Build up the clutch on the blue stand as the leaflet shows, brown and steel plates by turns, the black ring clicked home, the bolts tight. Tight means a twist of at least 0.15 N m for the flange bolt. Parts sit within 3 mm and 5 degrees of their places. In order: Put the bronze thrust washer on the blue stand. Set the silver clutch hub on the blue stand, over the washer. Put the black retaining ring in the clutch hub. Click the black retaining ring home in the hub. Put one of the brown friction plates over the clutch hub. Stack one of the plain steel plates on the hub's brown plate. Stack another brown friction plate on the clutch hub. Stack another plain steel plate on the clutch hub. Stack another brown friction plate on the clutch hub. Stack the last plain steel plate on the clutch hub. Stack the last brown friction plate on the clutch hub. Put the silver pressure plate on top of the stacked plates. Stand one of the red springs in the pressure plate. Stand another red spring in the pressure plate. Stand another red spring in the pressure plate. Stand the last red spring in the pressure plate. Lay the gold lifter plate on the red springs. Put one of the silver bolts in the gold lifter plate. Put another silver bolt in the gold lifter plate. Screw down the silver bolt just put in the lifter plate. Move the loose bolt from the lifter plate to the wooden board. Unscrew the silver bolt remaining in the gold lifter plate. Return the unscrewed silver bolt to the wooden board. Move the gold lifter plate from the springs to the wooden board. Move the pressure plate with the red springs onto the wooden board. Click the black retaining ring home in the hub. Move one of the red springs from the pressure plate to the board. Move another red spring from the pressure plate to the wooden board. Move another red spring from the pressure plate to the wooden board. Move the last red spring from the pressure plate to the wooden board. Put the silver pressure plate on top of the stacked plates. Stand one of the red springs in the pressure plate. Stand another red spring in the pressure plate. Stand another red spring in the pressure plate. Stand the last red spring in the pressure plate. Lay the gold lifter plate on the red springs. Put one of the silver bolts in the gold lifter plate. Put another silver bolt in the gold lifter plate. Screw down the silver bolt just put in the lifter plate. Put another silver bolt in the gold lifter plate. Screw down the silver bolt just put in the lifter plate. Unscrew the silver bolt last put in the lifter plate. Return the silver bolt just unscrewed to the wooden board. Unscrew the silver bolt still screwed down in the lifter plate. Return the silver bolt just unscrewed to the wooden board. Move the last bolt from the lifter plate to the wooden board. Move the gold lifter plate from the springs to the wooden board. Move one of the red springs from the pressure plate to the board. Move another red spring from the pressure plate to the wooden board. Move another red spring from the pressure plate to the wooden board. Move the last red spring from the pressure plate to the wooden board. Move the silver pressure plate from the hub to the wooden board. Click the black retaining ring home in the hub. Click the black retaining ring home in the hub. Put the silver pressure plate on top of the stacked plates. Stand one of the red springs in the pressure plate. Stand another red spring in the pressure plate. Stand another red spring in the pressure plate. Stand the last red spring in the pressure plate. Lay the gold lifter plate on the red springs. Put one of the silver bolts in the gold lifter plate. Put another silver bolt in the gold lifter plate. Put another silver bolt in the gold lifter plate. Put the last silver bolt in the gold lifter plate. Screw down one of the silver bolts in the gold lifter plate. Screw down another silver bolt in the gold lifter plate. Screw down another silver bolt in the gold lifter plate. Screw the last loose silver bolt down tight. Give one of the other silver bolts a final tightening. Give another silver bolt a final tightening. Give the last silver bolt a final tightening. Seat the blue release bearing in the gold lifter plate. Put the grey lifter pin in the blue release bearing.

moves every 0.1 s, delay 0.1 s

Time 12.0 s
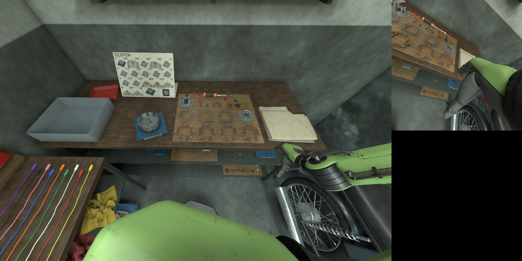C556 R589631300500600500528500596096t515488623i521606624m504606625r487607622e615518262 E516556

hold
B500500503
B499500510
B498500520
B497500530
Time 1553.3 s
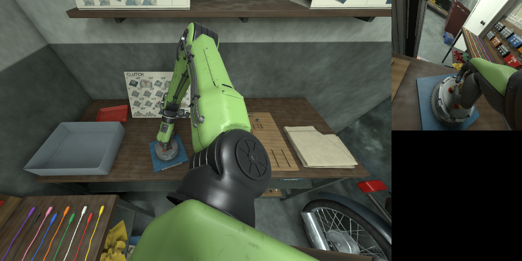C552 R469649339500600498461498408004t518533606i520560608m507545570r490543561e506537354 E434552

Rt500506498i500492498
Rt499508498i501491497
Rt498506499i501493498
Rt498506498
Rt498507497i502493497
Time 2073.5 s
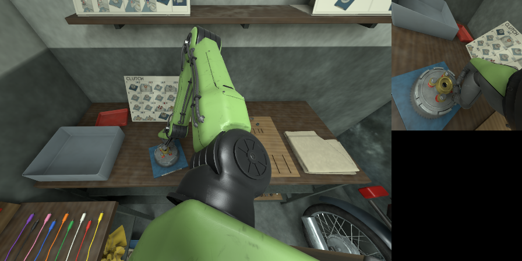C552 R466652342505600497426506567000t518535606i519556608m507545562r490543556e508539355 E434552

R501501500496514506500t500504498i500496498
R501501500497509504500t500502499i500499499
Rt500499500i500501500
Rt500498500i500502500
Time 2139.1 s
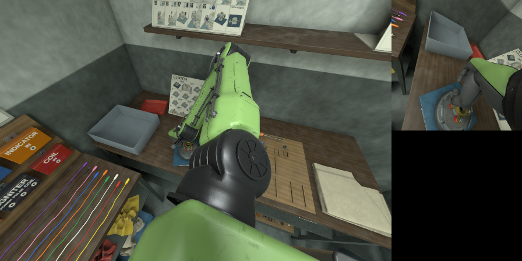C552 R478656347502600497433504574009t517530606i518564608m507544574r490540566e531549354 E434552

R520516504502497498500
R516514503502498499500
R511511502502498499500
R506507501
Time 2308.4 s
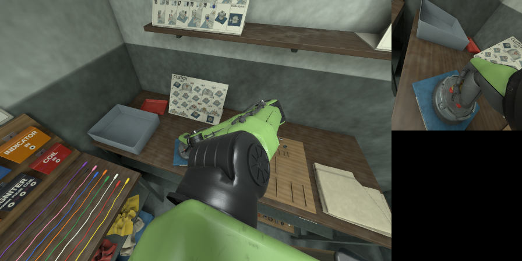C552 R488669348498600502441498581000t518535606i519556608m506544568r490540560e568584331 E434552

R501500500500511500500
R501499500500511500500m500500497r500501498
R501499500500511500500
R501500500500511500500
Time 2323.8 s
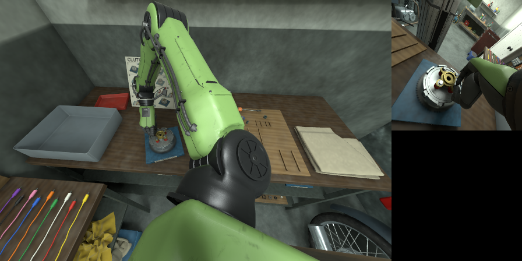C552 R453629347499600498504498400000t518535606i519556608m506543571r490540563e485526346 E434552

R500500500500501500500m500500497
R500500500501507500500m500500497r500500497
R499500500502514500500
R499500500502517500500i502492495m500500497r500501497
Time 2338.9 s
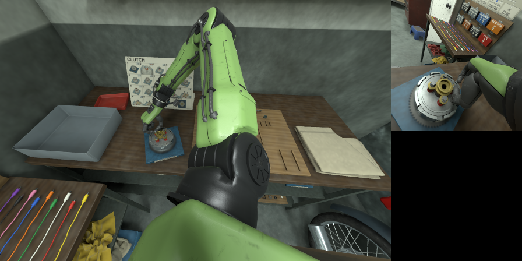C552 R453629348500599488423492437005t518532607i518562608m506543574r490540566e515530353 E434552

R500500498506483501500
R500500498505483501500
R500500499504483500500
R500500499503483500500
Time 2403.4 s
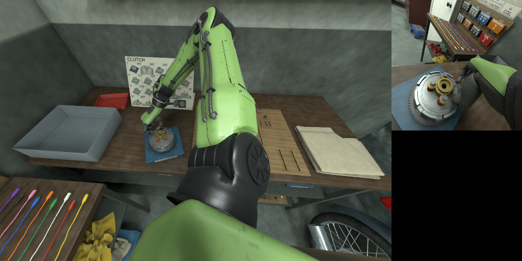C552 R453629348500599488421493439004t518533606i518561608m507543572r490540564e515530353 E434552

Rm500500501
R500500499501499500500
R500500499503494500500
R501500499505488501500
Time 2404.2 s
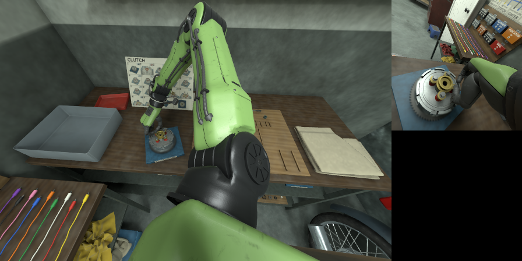C552 R453630348500600497438498422004t518533606i518561608m506543574r490540566e509528352 E434552

R500500499503485500500
R500500499502485500500
R500500499501484500500
R500500499501484500500
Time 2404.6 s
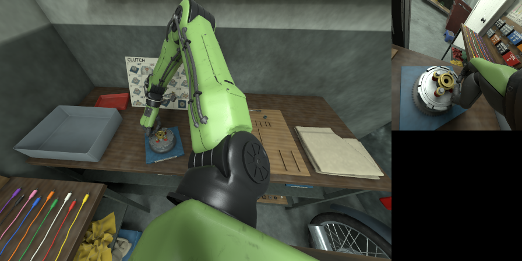C552 R453630347500600501458501409004t518533606i518561608m506543574r490540566e502526351 E434552

R500500499501484500500
R500500499501484499500
R500500499500485499500
R501499499499485500500
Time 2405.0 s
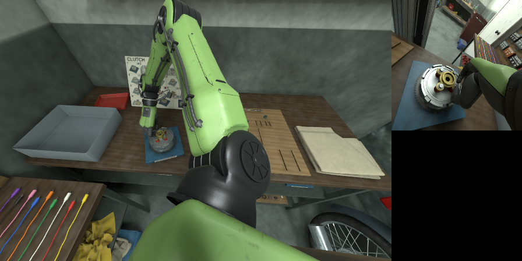C552 R453629347500600501481501402004t518533606i518561608m506543574r490540566e493525349 E434552

R501499500498484500500
R501500500498485500500
R500500500499491500500
hold
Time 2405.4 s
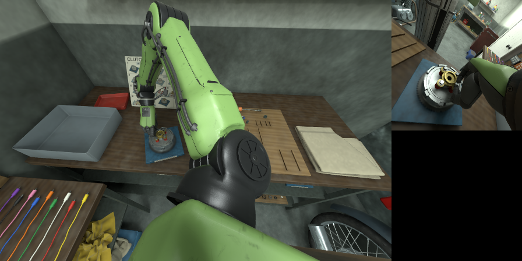C552 R453629347500600498503498400004t518533606i518561608m506543574r490540566e486526346 E434552

hold
Rt499504500i500495500
Rt499505500
Ri501494499
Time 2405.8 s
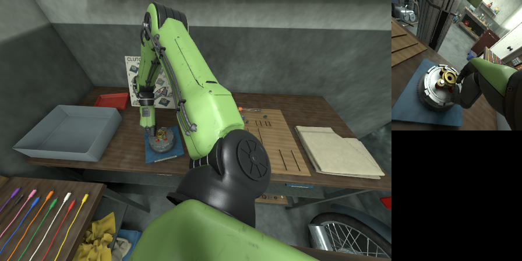C552 R453629347500600498503498400002t518535606i518559609m506543574r490540566e485527346 E434552

Rt500497500i501494499
Rt500498500i500498499
R500500499t501502498i501496497m500500499r500500499
Rt501504498i501496497m500500497r500500497
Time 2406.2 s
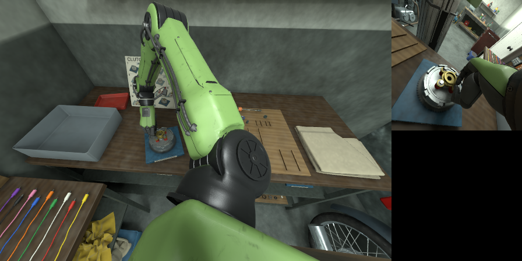C552 R453629347500600498503498400000t517534606i519556608m506543574r490540566e485526346 E434552

Rt501506497i501494497
R500500500500501500500i501493497m500500497r500500497
R500500500502507500500t501507497i501493496m500500497r500500497
R500500501502513500500i501492496m500500497
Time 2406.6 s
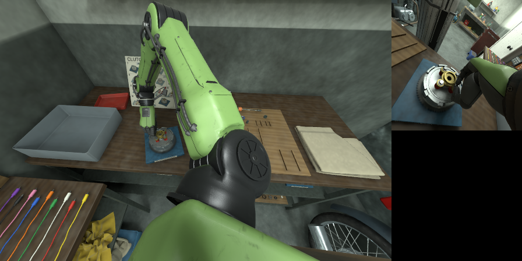C552 R453629347500600499501499400000t518535606i519556608m506543570r490540562e486526346 E434552

R501500501502516500500t500508496m500500497r500500497
R500500501502517500500m500500497r500501497
R500500501501517500500
R500500501500517500500i502491495m500500497r500501498
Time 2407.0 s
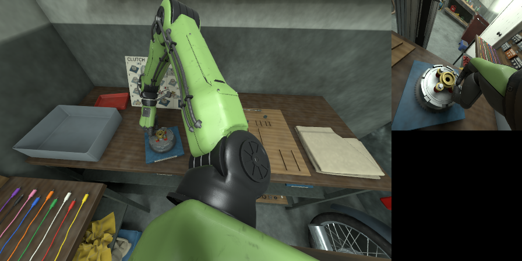C552 R453629347500600501478501403000t518535606i519556608m506543566r490541559e492525348 E434552

R500500501499517500500
R500500501499517501500m500501498r500501498
R501500501498517500500
R501500501498517500500
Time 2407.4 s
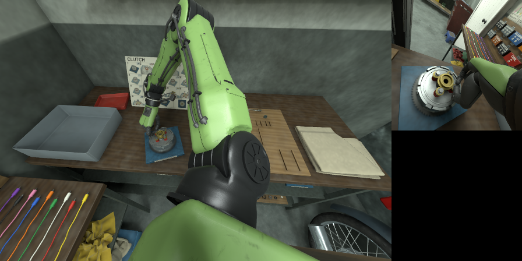C552 R453629347500600500454500411000t518535606i519555608m506544564r490542557e501526351 E434552

R501500501497516500500
R501500501496516500500
R500501501495517499500
R500501501494517499500
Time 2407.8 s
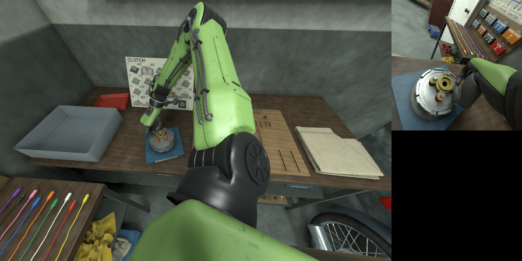C552 R453630348500600495433496426000t518535606i519556609m506544563r490542556e509528352 E434552

R500501501494516499500
R501501502494515499500t501506497i501493496m500501499r500501500
R501500501496509499500t500502499i500498499m500500499r500501500
Rt500499500i500501500m500499500r500499500
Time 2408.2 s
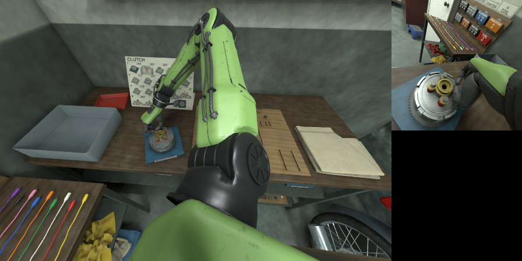C552 R453629348500599486418492443000t518535606i519556609m506545563r490543556e516531354 E434552

Rt500497500i500502500m500499501r500499500
Rt500495502i500504500
Rt500497500
Rt500499500i499504500m500500504r500499503
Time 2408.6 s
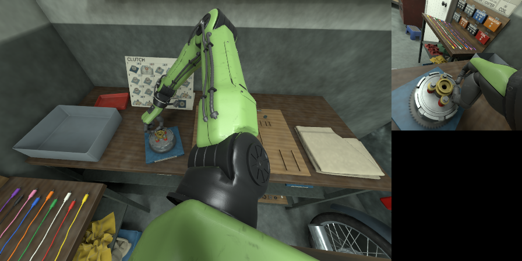C552 R453629348500599486418492444004t518532607i519559609m506544564r490542556e517531353 E434552

Rt500501499m500500506r500499505
Ri499502499m500500506r500499505
Rm500500506r500499506
Rm500500505r500499505
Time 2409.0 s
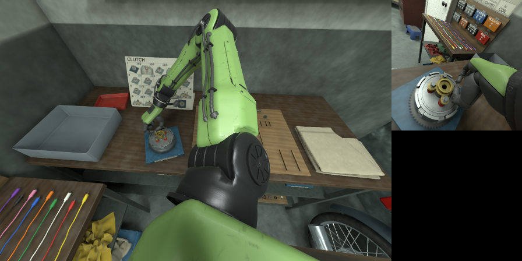C552 R453629348500599486418492444005t518533606i518562608m506544570r490541561e517531353 E434552

hold
Ri500499500r500500502
R500500500501499500500
R500500499503494501500
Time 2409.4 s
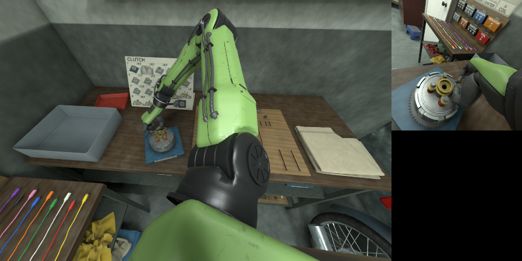C552 R453629348500599486418492444005t518533606i518562608m506544574r490540566e517531353 E434552

R500499499505488501500
R500499499506484501500
R500500499506483501500
R500500498505483501500
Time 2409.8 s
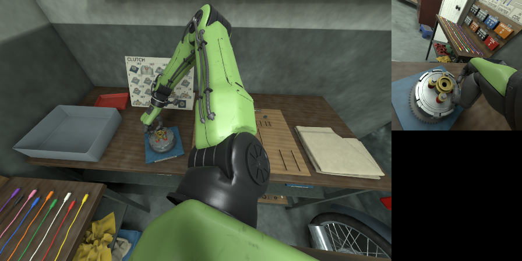C552 R453629348500600493430495429005t518533606i518561608m506544574r490540566e512529353 E434552

R500499498505484501500
R500500499504484500500
R500500499503483500500
R499500499502483500500
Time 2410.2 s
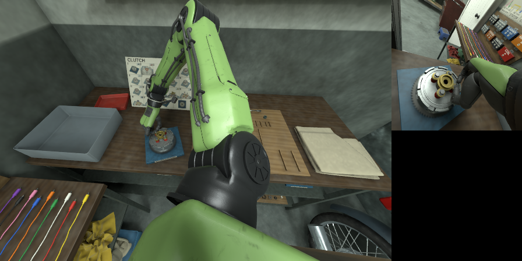C552 R453630348500600500450500414005t518533606i518561608m506544574r490540566e504527351 E434552

R500500500501484500500
R500500500501484500500
R500500499500483499500
R500500499499483499500
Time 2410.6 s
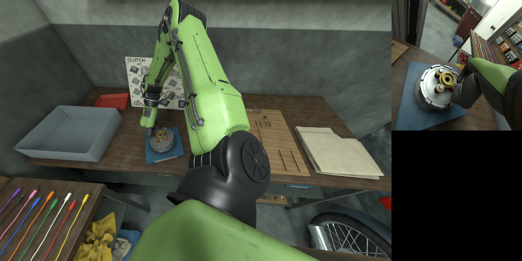C552 R453630347499600502473502404005t518533606i518561608m506544574r490540566e496526349 E434552

R500500499499484500500
R500500499498484500500
R500500500498485500500
R499500500498490500500
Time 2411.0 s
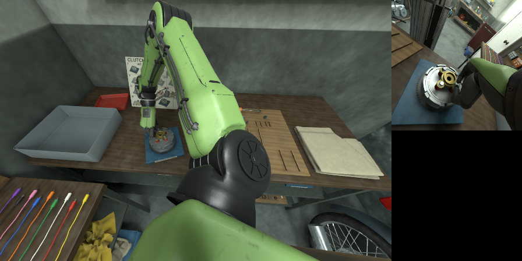C552 R453630347500600500497500400005t518533606i518561608m506544574r490540566e488526347 E434552

hold
hold
Rt500504500i500496500
Ri501495500
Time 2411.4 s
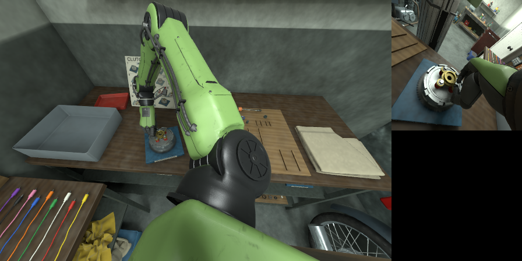C552 R453629347500600498503498400005t518533606i518561608m506544574r490540566e485526346 E434552

Rt500504500i501495500
Ri501495500
Rt500497500i500495500
Rt500500499i500498498
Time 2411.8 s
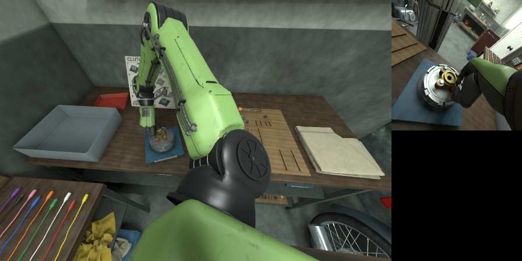C552 R453629347500600498503498400000t518536607i519556609m506544574r490540566e485526346 E434552

Rt501504497i501496496m500500497r500500498
Rt501507496i502494495r500500497
Ri501493496m500500497
Rt500507497i501492496m500500497r500500497
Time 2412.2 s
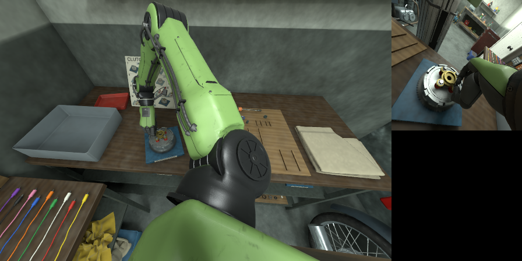C552 R453629347500600498503498400000t518535606i520556608m506544571r490540564e485526346 E434552

R501500500500501500500m500500497r500500497
R501500500501507500500m500500497
R500500500502513500500m500500497r500500497
R500500501503515500500
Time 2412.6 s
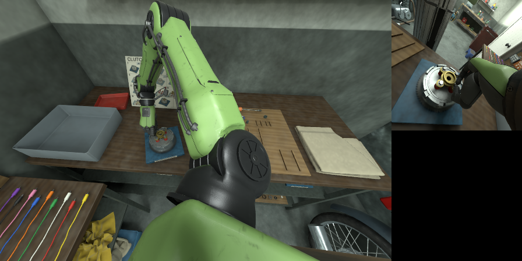C552 R453629347500600499496499400000t518535606i519556608m506544568r490540560e487526347 E434552

R500500501502516500500m500500497r500501497
R500500500501516500500
R500500501500516500500
R500500501499516501500m500501498r500501499
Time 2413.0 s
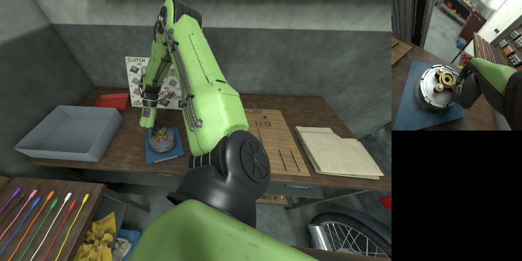C552 R453630347500600502473502404000t518535606i519556608m506544565r490541557e494525349 E434552

R500500501499516501500
R500500501498516500500
R500500501497516500500r500501499
R500500501497516500500
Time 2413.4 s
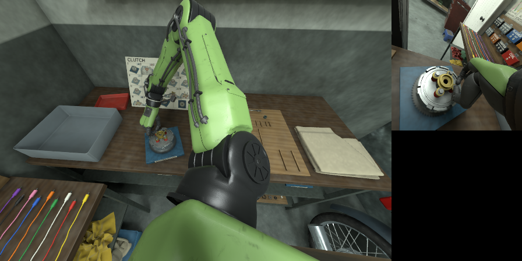C552 R453630347500600500450500413000t518536606i519556608m506545563r490542557e502526351 E434552

R500500501496515500500
R500500501496515500500
R500500501496516499500
R501500501495516499500
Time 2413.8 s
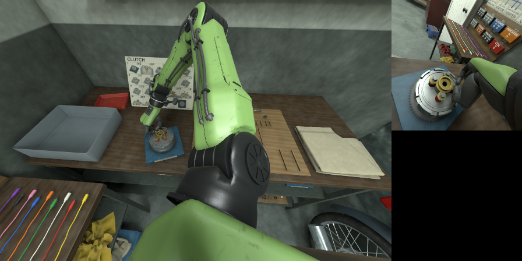C552 R453629348500600494432496427000t518536606i519556608m506545563r490543556e510528352 E434552

R501500501494514499500t501505498i501494497
R500501501496508499500t500502499i500498499
R500500501499503500500t500499500i500501500
R500500500t500497500i500502500
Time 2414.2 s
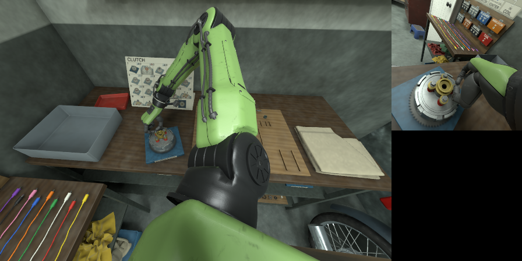C552 R453630348500599488420493440000t518536606i519556608m506545563r490543556e515531353 E434552

Rt500496501i500504500
Rt500498500i499505500m500499502r500499502
Rt500499500m500499506r500499505
Rm500498507r500498507
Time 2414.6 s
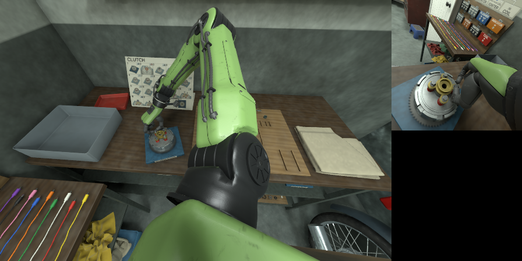C552 R453630348500599488420493440005t518533606i519561608m506544564r490542557e516531353 E434552

Rm500499507r500498506
Rm500500505r500499505
Rm500501504
Rr500500502
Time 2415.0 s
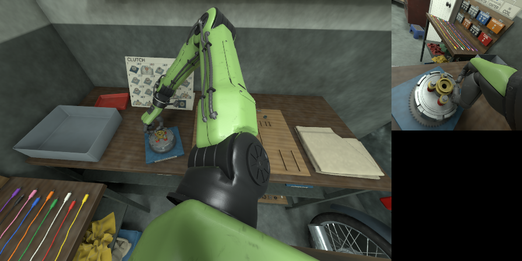C552 R453630348500599488420493440005t518533606i518562608m506543572r490540564e516531353 E434552

hold
R500500500501499500500r500500501
R500500499503493500500
R500500499505487501500
R499500499505485501500
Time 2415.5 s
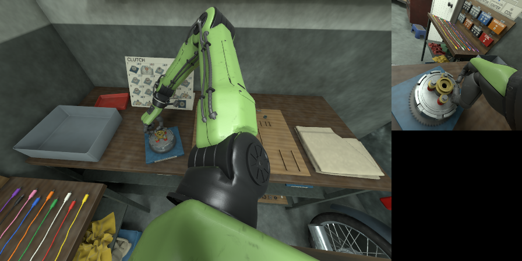C552 R453630348500600490423494437005t518533606i518562608m506544574r490540566e514530353 E434552

R500500499505485501500
R500500498504484500500
R500499499504484500500
R500500499503484500500
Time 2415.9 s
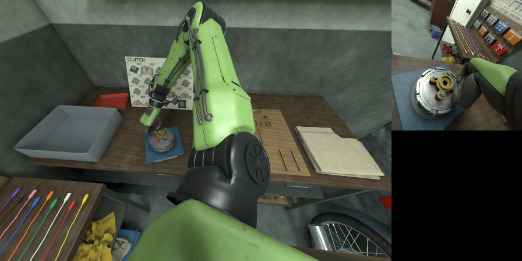C552 R453630348500600497440498420005t518533606i518562608m506544574r490540566e507527352 E434552

R500500499503484500500
R500500499502484500500
R500499499501485500500
R500500499501485500500
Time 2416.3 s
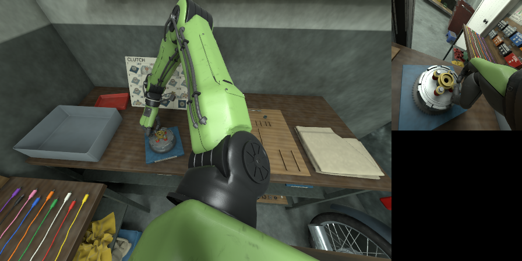C552 R453630348500600501461501408005t518533606i518562608m506544574r490540566e499526350 E434552

R500500499500484499500
R500500499499484499500
R500500500499484500500
R500500500498484500500
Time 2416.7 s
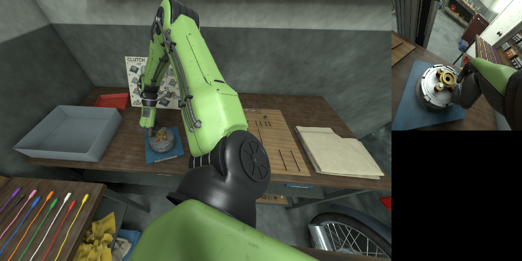C552 R453630347500600501483501401005t518533606i518562608m506544574r490540566e491525348 E434552

R500500499498485500500
R500500500499491500500
R500500500
hold
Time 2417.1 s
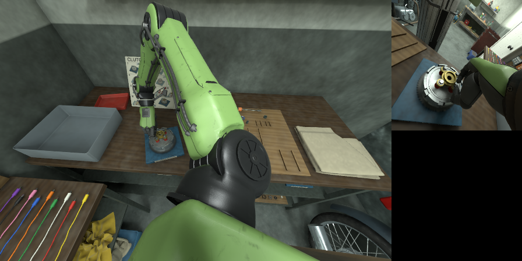C552 R453630347500600499504499400005t518533606i518562608m506544574r490540566e485527346 E434552

Rt500504500i500495499
Rt500505500
Ri501494499
Ri501495500
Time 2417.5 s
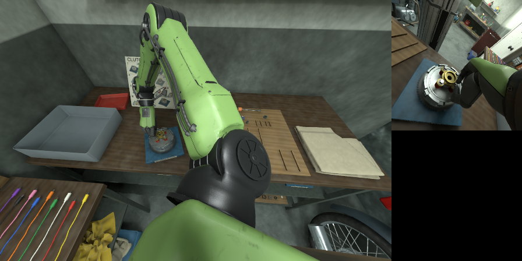C552 R453630347500600499504499400001t518535606i518559608m506544574r490540566e485527346 E434552

Rt500497500i500499500
Rt500500498i500498498r500500499
Rt501504497i501495496m500500497r500500497
Rt500506497i501493496
Rm500500497r500500497
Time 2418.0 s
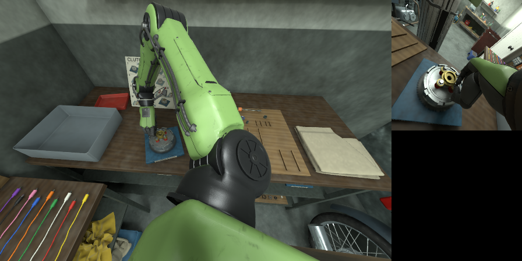C552 R453630347500600499504499400000t518535605i519557607m506544573r490540565e485527346 E434552

Rt500507497i501492496m500500497r500500497
Rm500500497
Rm500500497r500500497
R500500500500501500500m500500497r500500497
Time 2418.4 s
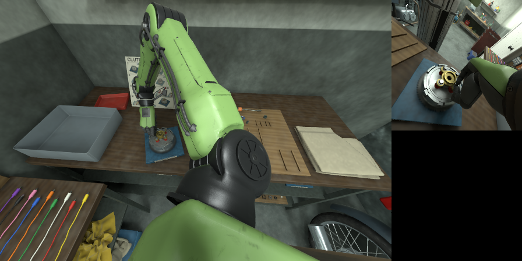C552 R453630347500600499504499400000t518535606i519556608m507544569r490540561e485527346 E434552

R500500500501507500500m500500497
R500500500502513500500m500500497r500501498
R500500501502516500500
R500500501501517500500m500501498r500501498
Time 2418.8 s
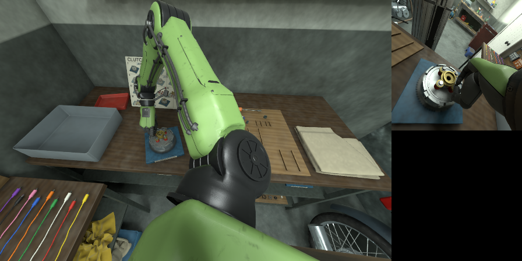C552 R453630347500600501494501400000t518536606i519556608m507544565r490540558e488526347 E434552

R500500500501517500500
R500500501500517501500
R500500501499517501500m500500499r500502499
R500500501499517500500
